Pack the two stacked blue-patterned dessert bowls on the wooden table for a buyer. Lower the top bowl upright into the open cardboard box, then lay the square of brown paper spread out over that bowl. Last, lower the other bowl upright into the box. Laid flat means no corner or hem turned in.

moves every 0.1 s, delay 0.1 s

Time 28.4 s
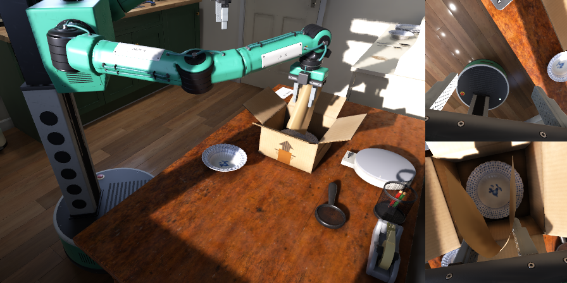C534 R579614475502600505580501440044e489572442 L509564539499600500516501401110e459523617

R504505510
R500501503
hold
hold
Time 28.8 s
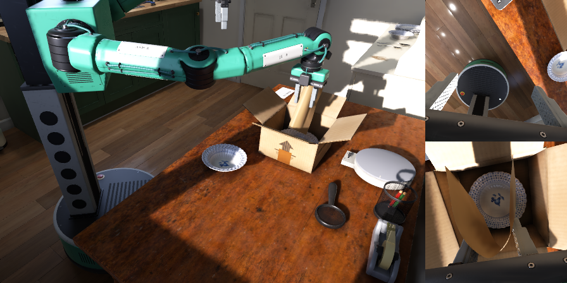C534 R581616479502600505580501440044e490572449 L509564539499600500516501401110e459523617

hold
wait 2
R497499501
hold
hold
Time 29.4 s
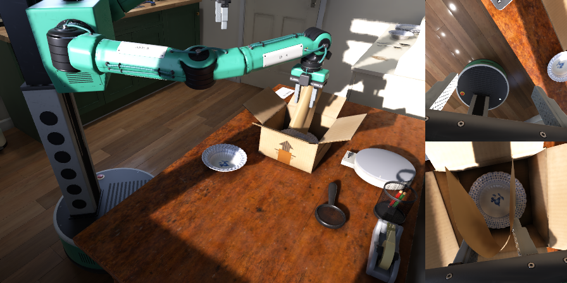C534 R581616479503600505580501440044e490572449 L509564539499600500516500401110e459523617

hold
R497490500
R496481499
R493468495
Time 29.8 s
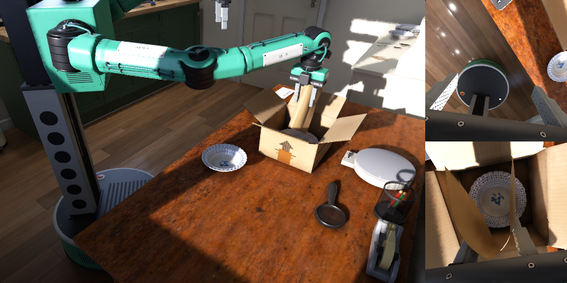C534 R581614478503600505580501440044e490572449 L509564539499600500516501401110e459523617

R488461490
R481458482499500500500e494485476
R475462475e491488468
R471466470
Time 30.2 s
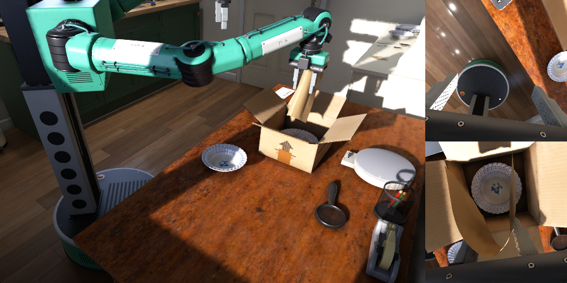C534 R575599473503600504580500440044e489566442 L509564539499600500516500401110e459523617

R468472467
R466478465
R465483463499500501500e478492457 Le502502498
R464488462e473484455
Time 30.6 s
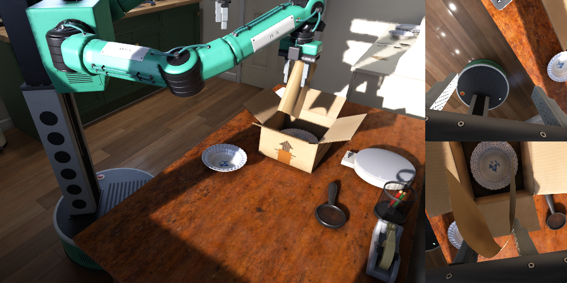C534 R562588459503600503580500440044e482565423 L509564539499600500516501401110e459523617

R463491461e470489456
R463496462e471498461
R463500462500500501500
R463504462
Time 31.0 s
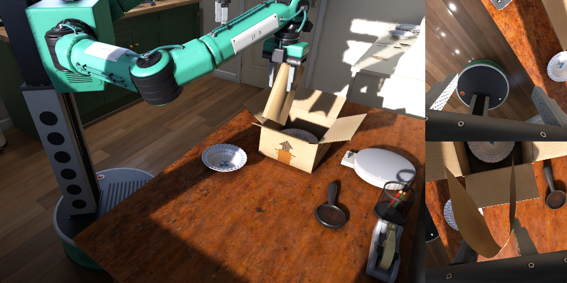C534 R548586442502600502580500440044e469561404 L509564539499600500516500401110e459523617

R464507462499500501500
R464510462
R464513463
R465517465
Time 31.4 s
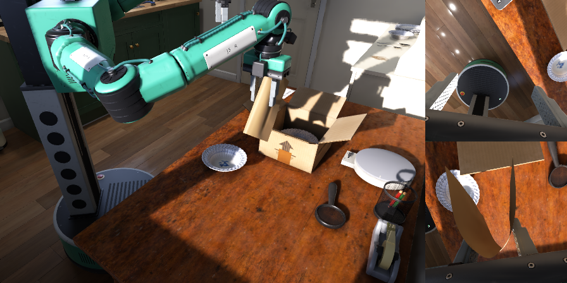C534 R533590426502600502580500440044e454564390 L509564539499600500516500401110e459523617

R467521466499500501500
R468525467
R470528469
R472532471
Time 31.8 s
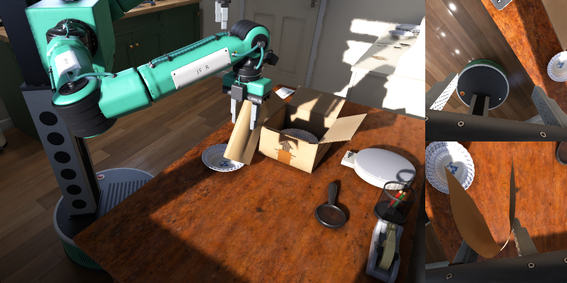C534 R520600412501600501580500440044e438566379 L509564539499600500516500401110e459523617

R475536474499500501500
R479542479
R484544485
R490542491
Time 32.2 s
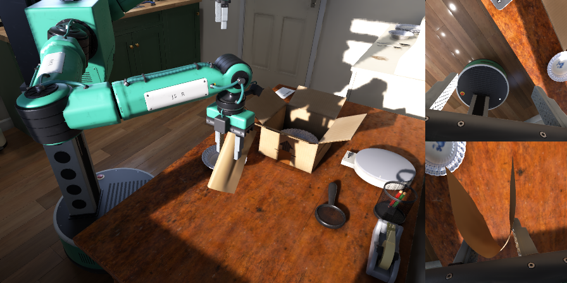C534 R510616401500600500580500440044e423567373 L509564539499600500516500401110e459524617

R496537497
R501531503
R505525509
R509519514
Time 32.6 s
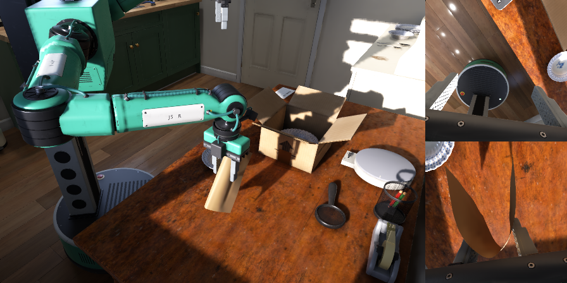C534 R509631400500600500580500440044e421568372 L509564539499600500516500401110e459524617

R512514518
R514511521
R514510522
R514511521
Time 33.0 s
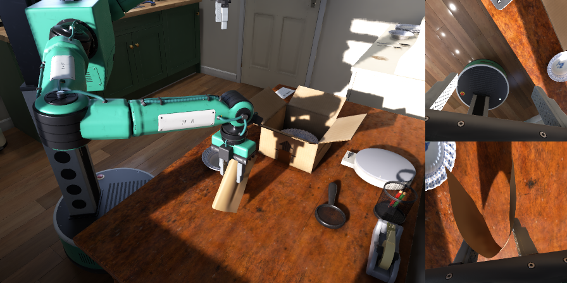C534 R515638408500600500580500440044e428571375 L509564539499600500516501401110e459524617

R514512521
R514513521e522508511
R513514520e521507511
R512515518
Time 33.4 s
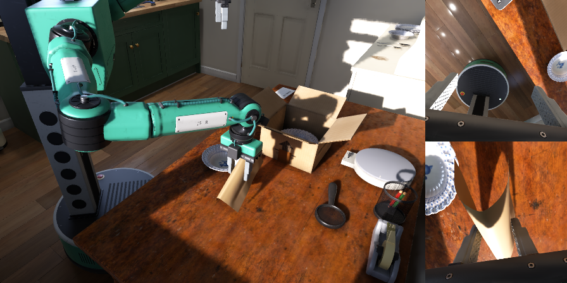C534 R521644416499600500580501440044e436575379 L509564539499600500516501401110e459523617

R510518516
R508518512
R506516509
R502508505
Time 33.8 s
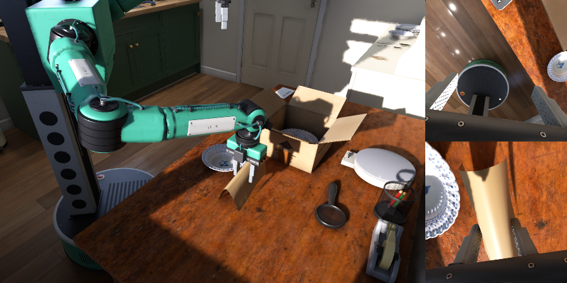C534 R525651422499600500580501440044e442579383 L509564539499600500516501401110e459524617

hold
hold
hold
hold
hold
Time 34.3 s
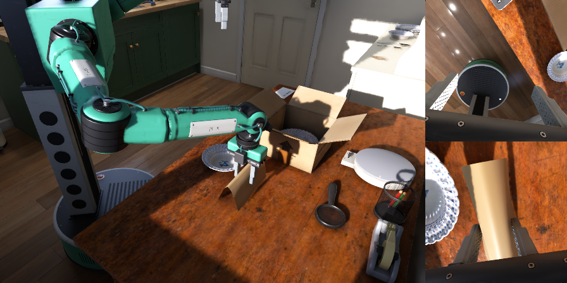C534 R526653423500600500580500440044e444580383 L509564539499600500516501401110e459523617

R500499501
hold
hold
R499498500
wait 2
R499499501500499500492
R499498501
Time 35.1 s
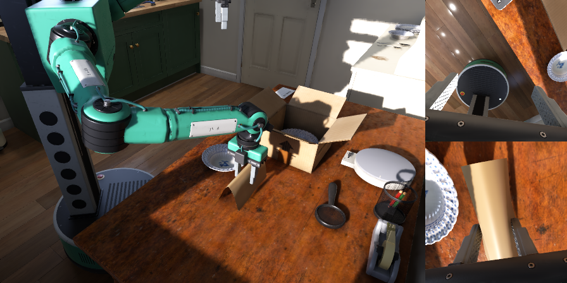C534 R526653423500600500580500440044e444580383 L509564539499600500516501401110e459524617

hold
hold
hold
R500494500
R500489500
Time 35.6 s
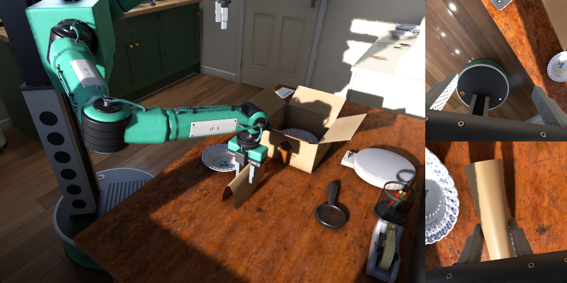C534 R526653423500600500581501441036e444580384 L509564539499600500516501401110e459524617

R500481499
R501474498
R502469498
R502469498
